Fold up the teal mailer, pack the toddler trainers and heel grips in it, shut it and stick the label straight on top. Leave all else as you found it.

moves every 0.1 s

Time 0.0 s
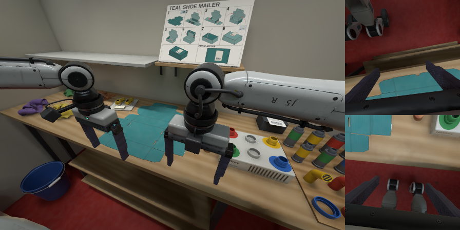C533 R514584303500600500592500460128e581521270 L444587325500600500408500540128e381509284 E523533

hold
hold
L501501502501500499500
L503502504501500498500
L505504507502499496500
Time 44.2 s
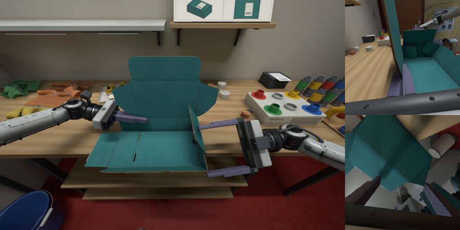C542 R521577299401507488514558419120e628557245 L475585338598520500502494400003e375554273 E508542

R487506528492501494500
R482510520484503488500
R483512512482506482500
R488511508483507478500
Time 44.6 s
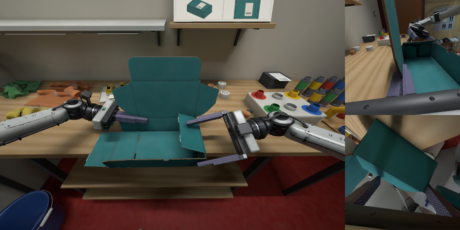C542 R515581308404524489520536409120e624554255 L475585338598521501502495400003e374554273 E508542

R492512505486508475500e498463514
R496514504490508474500e496458514
R498514503494507473500
R501515503496506471500
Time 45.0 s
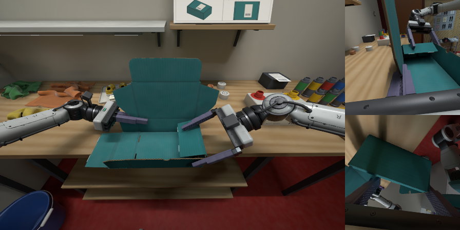C542 R513587309419559493520516403120e622538262 L475585338598521501502494400003e375554273 E508542

R502514503497507471500
R503511502499507472500
R505510501500506472500
R507509499501503473500e462454517
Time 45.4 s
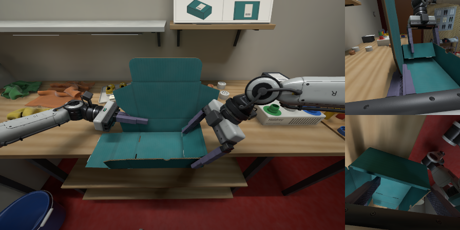C542 R514591310446584498517508402120e611518271 L475585338598521500502494400003e375554273 E508542

R510507494504495475500
R514505490506486478497
R515503489506481481497
R515502491505479482500
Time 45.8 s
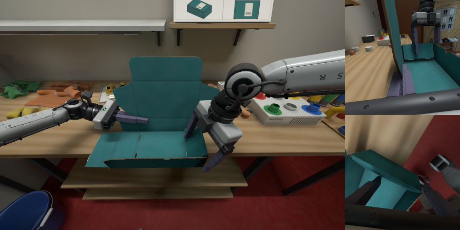C542 R519593307477597500536509407117e599504274 L475584338598521500501495400003e375554273 E508542

R513501498504476487490
R511501506503474492479
R509501510502473495500e495504505
R507501510502472495487e494503505
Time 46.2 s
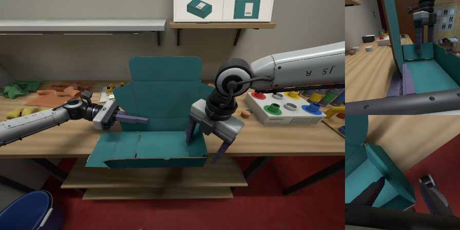C542 R524593308491600500570506429096e594503277 L475584338598521500502494400003e374554273 E508542

R505501511502472495500e493505507
R503501512501472496483e494506507
R500501513501472497500
R498501513501472497483
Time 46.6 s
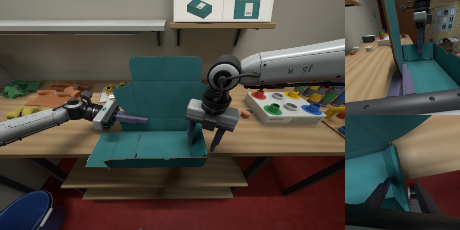C542 R525593314497600500596502471057e592506280 L475585338598520501502495400003e374554273 E508542

R496501512501472498500
R496502512503474498500
R497507517513484498500
R499511523524495498500
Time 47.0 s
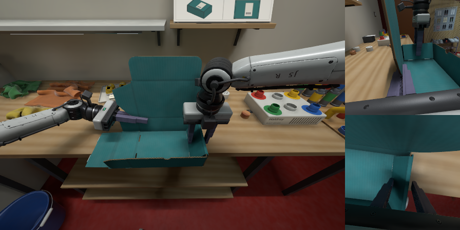C542 R524595319500600508600500501050e590508282 L475585338598520501502494400003e374554273 E508542

R504512525529500500500e503487492
R506511524528500501460
R503506514518500501460
R501501505506500500460
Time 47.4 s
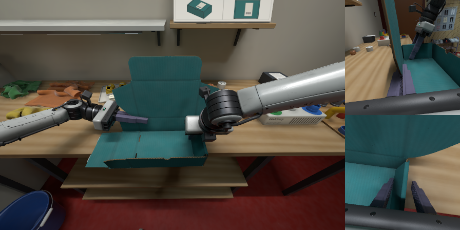C542 R525599328499590544600500501050e591505280 L475584338598520501502495400003e374554273 E508542

hold
R502500501500500499460
R505501500500501499475
R500501500
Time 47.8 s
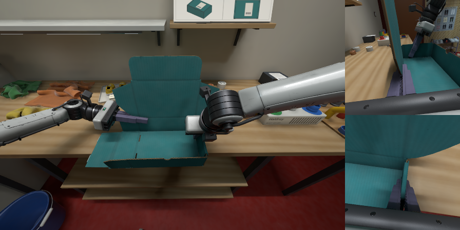C542 R525599328499590544600501502009e591505279 L475584338598520501502494400003e374554273 E508542

hold
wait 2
L500500499500501501527
hold
hold
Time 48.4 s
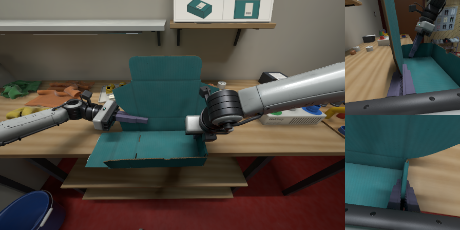C542 R525599328499590544600501502008e591505280 L475584338598521501502494400003e374553273 E508542

hold
hold
hold
L491502499501501505500
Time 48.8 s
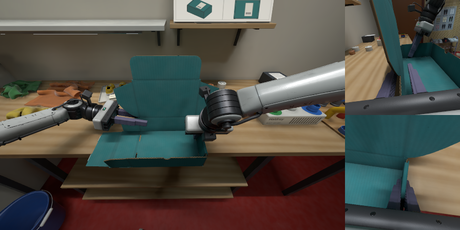C542 R525599328499590543600500501008e590505280 L475584338598521500501494400030e374553273 E508542

L476506497501500514500
L466508495502500521500
L463509494502500523500
L464512495501500523500
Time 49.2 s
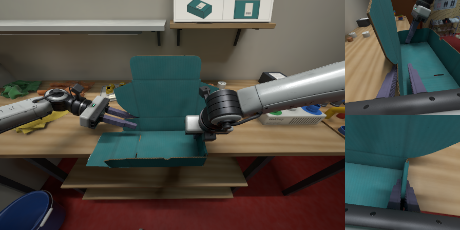C542 R525599328499590543600500501008e590505280 L464587336590543501502497400030e370546268 E508542

L466516497501500523500
L476514490501500517500
L492505476
R500500500501500500500 L507499468501500496500
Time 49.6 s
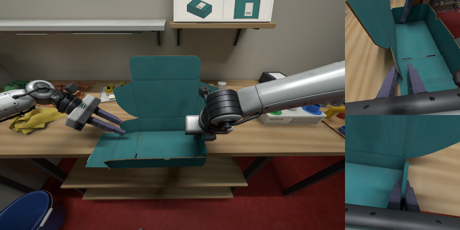C542 R525599328499590543600500503008e591505280 L452592330575566502503500400030e367542262 E508542

L519497468500501488500
L528497475500501484500
L534497485500500483500
L536499497500500483500
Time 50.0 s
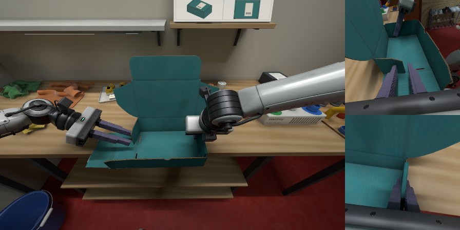C542 R525599328499590544600500502008e591505280 L463591320587549503503500400030e365542256 E508542

L536501508501501483500
L532502518501500487500e512517527
L526503526500500493500e515516530
L517502524e514510526
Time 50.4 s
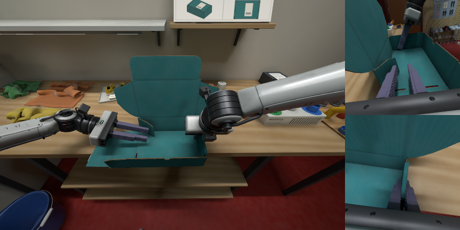C542 R525599328499590544600500501008e591505280 L477592327595531502503500400030e370549267 E508542

L507502512
L490499497500499502470
L470497484500499506500
R500501500 L454497485500500512500
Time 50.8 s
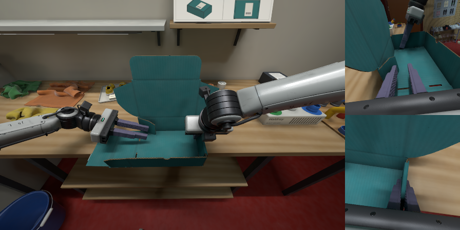C542 R525599328499590544600500501008e590505280 L473592326594535503503500400024e369547265 E508542

L447499497500500519500
L450500494499500518500
L458501474499500508500
L467501456500501500500
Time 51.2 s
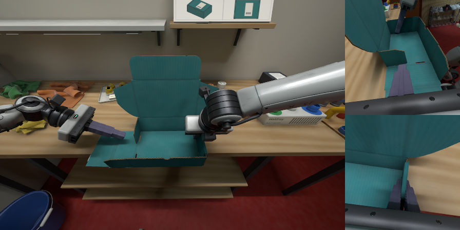C542 R525599328499590543600500502008e590505280 L452591320585553503503500400000e364539252 E508542

L473500449500501498500
L480499448500501497500
L486499446500500497500e502482450
L504501455499500497500
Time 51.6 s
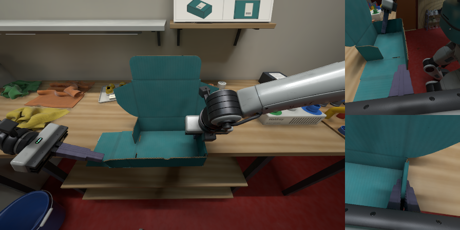C542 R525598328499590543600500502008e591505280 L443591297587550503504501400000e362530229 E508542

L529505475499501497500
L534505501500501498500
L518501524500501499500
L508497535
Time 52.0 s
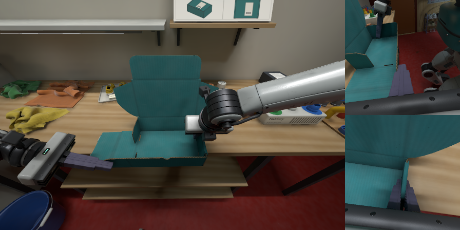C542 R525598328499590543600500501008e590505280 L453592294588547503503500400000e362531232 E508542

L513497536
L523497531
L531498523
L536499512
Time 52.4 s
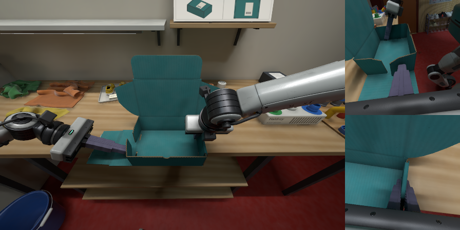C542 R526598328500590543600500500008e590505280 L462591309588547502502500400000e363538247 E508542

L538500499
L536501487
L531502477
L521502478
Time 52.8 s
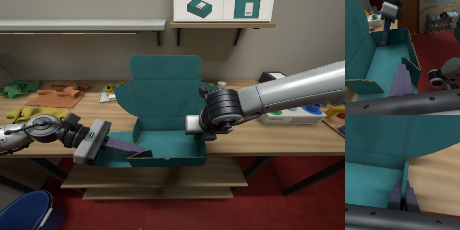C542 R525598328499590543600500502008e591505280 L476591306588547502502500400000e364541253 E508542

L509501489
L491500506
L472498525
L456497525
